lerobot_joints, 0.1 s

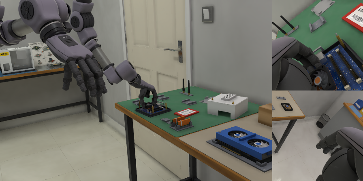R joints -14 8 119 5 -68 4, 400 -300 303, 0 0 -100, 100 0 0, 96, tips 15 -12 123, 26 105 124, 5 106 125, -16 106 122, -40 102 103. L joints -23 1 60 -62 -38 118, 200 354 31, 2 0 -100, -40 -92 -1, 41, tips 14 -16 124, 23 -73 125, 5 -73 124, -12 -43 56, -28 -40 51. Torso joints 763. Base. Camera 893 -809 475, -53 81 -26, 84 53 -7
{"right_j1.pos": -14.1, "right_j2.pos": 7.8, "right_j3.pos": 119.1, "right_j4.pos": 5.3, "right_j5.pos": -67.8, "right_j6.pos": 4.0, "right_grip.pos": 100, "right_thumb_x.pos": 15.0, "right_thumb_y.pos": -12.1, "right_thumb_z.pos": 123.1, "right_index_x.pos": 25.9, "right_index_y.pos": 105.4, "right_index_z.pos": 124.4, "right_middle_x.pos": 5.0, "right_middle_y.pos": 106.3, "right_middle_z.pos": 125.3, "right_ring_x.pos": -16.1, "right_ring_y.pos": 106.2, "right_ring_z.pos": 121.7, "right_little_x.pos": -39.7, "right_little_y.pos": 102.0, "right_little_z.pos": 103.2, "left_j1.pos": -22.9, "left_j2.pos": 1.3, "left_j3.pos": 60.2, "left_j4.pos": -61.8, "left_j5.pos": -37.7, "left_j6.pos": 118.0, "left_grip.pos": 43, "left_thumb_x.pos": 14.3, "left_thumb_y.pos": -16.3, "left_thumb_z.pos": 124.2, "left_index_x.pos": 22.8, "left_index_y.pos": -72.7, "left_index_z.pos": 125.1, "left_middle_x.pos": 5.0, "left_middle_y.pos": -72.9, "left_middle_z.pos": 124.3, "left_ring_x.pos": -11.8, "left_ring_y.pos": -42.7, "left_ring_z.pos": 55.7, "left_little_x.pos": -27.7, "left_little_y.pos": -40.1, "left_little_z.pos": 50.8, "t1.pos": 763.5, "forward.pos": 0.0, "left.pos": 0.0, "turn_left.pos": 0.0}

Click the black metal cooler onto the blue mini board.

{"right_j1.pos": -14.1, "right_j2.pos": 7.8, "right_j3.pos": 119.1, "right_j4.pos": 5.3, "right_j5.pos": -67.8, "right_j6.pos": 4.1, "right_grip.pos": 100, "right_thumb_x.pos": 15.0, "right_thumb_y.pos": -12.0, "right_thumb_z.pos": 123.1, "right_index_x.pos": 25.9, "right_index_y.pos": 105.4, "right_index_z.pos": 124.4, "right_middle_x.pos": 5.0, "right_middle_y.pos": 106.3, "right_middle_z.pos": 125.3, "right_ring_x.pos": -16.1, "right_ring_y.pos": 106.2, "right_ring_z.pos": 121.8, "right_little_x.pos": -39.7, "right_little_y.pos": 102.0, "right_little_z.pos": 103.2, "left_j1.pos": -23.0, "left_j2.pos": 1.3, "left_j3.pos": 60.4, "left_j4.pos": -61.6, "left_j5.pos": -37.6, "left_j6.pos": 117.7, "left_grip.pos": 44, "left_thumb_x.pos": 15.4, "left_thumb_y.pos": -16.3, "left_thumb_z.pos": 124.2, "left_index_x.pos": 22.8, "left_index_y.pos": -73.3, "left_index_z.pos": 124.8, "left_middle_x.pos": 5.0, "left_middle_y.pos": -73.8, "left_middle_z.pos": 124.2, "left_ring_x.pos": -11.6, "left_ring_y.pos": -42.7, "left_ring_z.pos": 55.6, "left_little_x.pos": -27.3, "left_little_y.pos": -39.4, "left_little_z.pos": 51.3, "t1.pos": 763.4, "forward.pos": 0.2, "left.pos": 0.1, "turn_left.pos": 0.0}
